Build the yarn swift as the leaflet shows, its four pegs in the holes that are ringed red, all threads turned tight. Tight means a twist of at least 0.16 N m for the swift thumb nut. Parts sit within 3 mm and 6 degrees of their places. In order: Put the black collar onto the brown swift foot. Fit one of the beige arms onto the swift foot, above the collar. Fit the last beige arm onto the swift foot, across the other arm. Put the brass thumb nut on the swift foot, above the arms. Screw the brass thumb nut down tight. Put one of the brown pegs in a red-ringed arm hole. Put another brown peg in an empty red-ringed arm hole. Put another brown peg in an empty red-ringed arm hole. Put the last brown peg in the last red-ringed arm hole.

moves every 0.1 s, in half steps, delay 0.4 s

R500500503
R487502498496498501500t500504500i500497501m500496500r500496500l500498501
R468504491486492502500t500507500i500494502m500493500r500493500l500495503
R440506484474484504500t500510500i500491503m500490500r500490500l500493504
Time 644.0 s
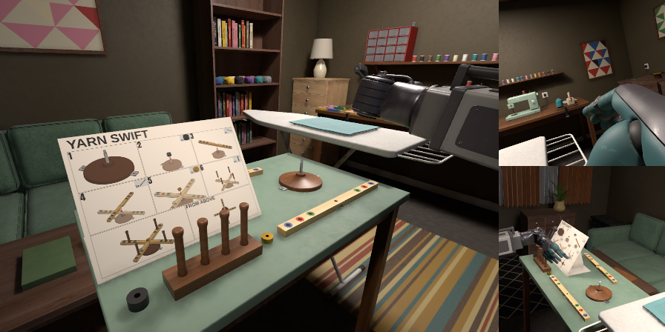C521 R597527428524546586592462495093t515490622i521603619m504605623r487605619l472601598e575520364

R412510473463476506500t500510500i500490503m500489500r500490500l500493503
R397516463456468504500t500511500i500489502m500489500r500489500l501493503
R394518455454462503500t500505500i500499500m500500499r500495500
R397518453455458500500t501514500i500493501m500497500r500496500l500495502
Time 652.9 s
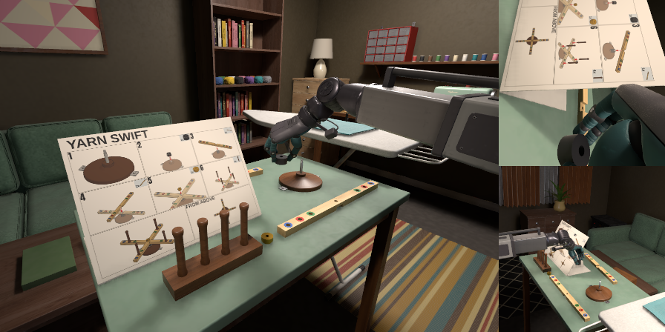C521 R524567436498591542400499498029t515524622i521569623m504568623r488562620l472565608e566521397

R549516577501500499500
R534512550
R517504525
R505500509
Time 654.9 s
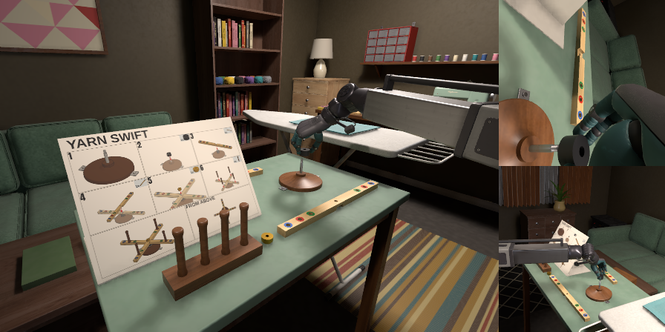C521 R547573471498591542400499497030t514524622i521569623m504569623r488562620l472565608e584526430

R499518501t500505499
R499518501i500495499
R500516500m501497499
R500514500t500505499i500497499m501498499
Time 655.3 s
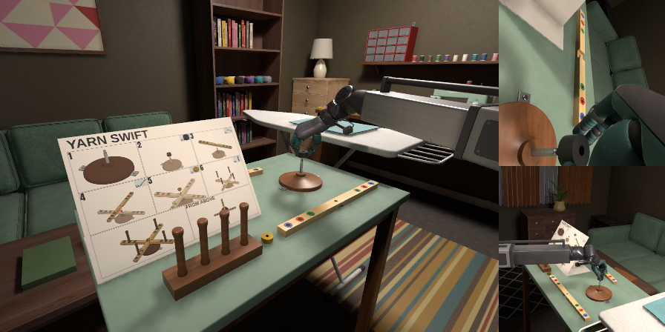C521 R546575471497592539400498497029t515525622i521569623m504569623r488562620l472565608e583527432

R501510501i500497500
Rt501508498i500495499
Rt501509498m500497499
R499500501
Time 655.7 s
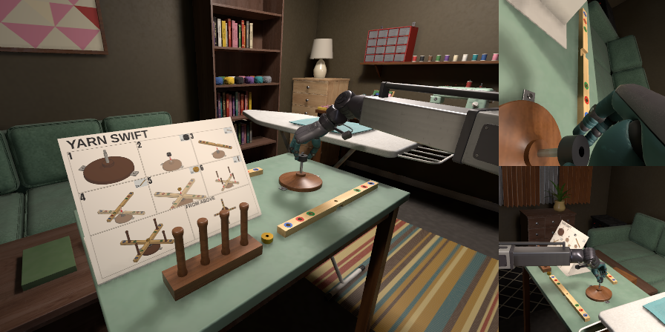C521 R545579471497592539400498497029t515524622i521569623m504568623r488561620l472563608e583531432

R499502501
R499502499t501509498
R500502497
R501502499
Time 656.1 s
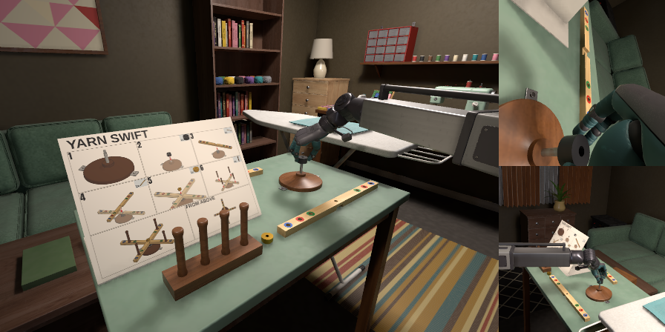C521 R546580471497592539400498497029t515524622i521569623m504568623r488561620l472563608e583532432

R504502502
hold
R500506503
R499512501
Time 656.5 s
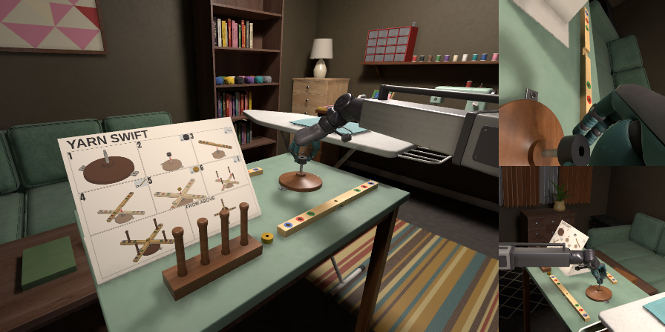C521 R545580471497592539400498497029t515525622i521569623m504568623r488561620l472563608e583532432

R500520500
R500524500
R500526500
R500526500
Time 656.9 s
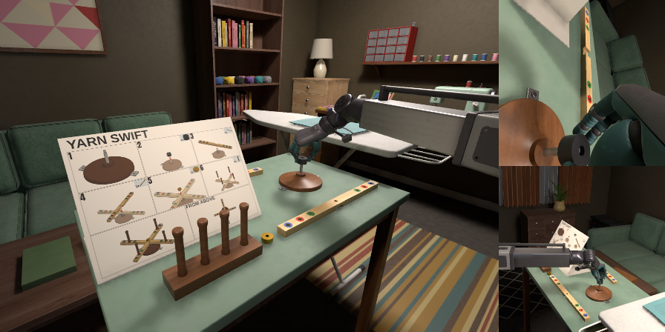C521 R546581471497592539400498497029t515525622i521569623m504568623r488561620l472563608e583533432

R500524500
R500520500
R500512500
hold
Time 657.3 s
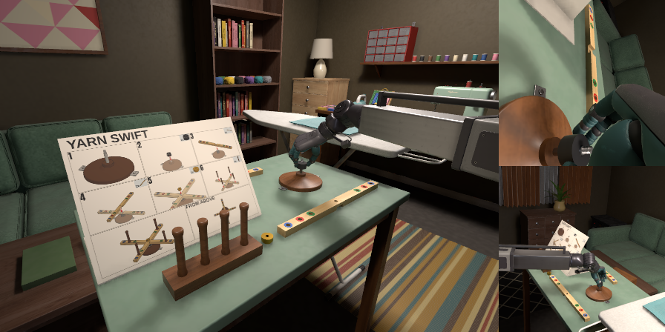C521 R546586471497592539400498497029t515525622i521569623m504569623r488561620l472563608e583537432

R501502501
hold
hold
Rt501504499i500497500m500498500
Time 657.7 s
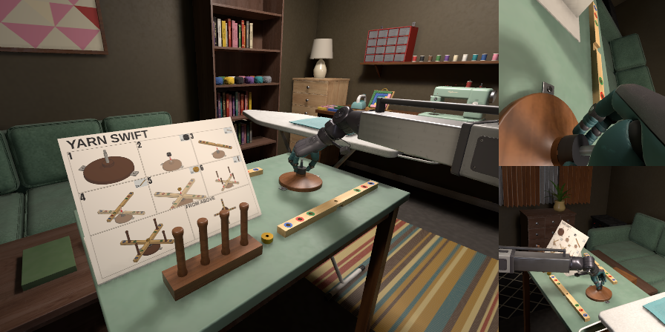C521 R546590471497592538400498497029t515525622i521569623m504569623r488561620l472563608e583541432

Rt500499500i500499500m500499500
Ri500501500m500501500r500501500l500501500
R499500501t500499500
Rt500499500i500501500m500501500r500502500l500502500
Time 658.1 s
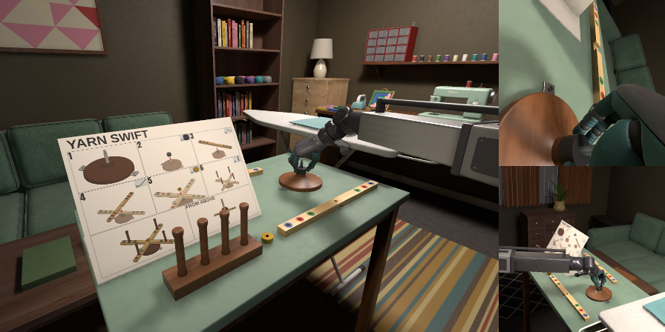C521 R546590471497592539400498497029t515525622i521569623m504569623r488561620l472563608e583541432

Rt500499500i500501500m500501500r500502500l500502500
Rt500495500i500505500m500505500r500506500l500506500
Rt500492500i500509500m500509500r500510500l500511500
Ri500509500m500509500r500514500l500514499
Ri499505500r500512500l500512498
